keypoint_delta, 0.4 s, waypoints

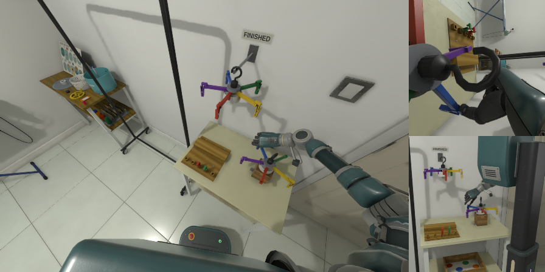R 297 627 427, -6 80 60, -100 -2 -8, 22, tips 31 21 124, 15 73 125, 6 43 74, -10 40 66, -21 39 60. Base. Camera 787, 0 80 60, 100 0 0

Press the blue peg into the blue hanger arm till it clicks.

R486494496494500501508500503t484506500i500496500m500500500r500500499l500500500 B500500500
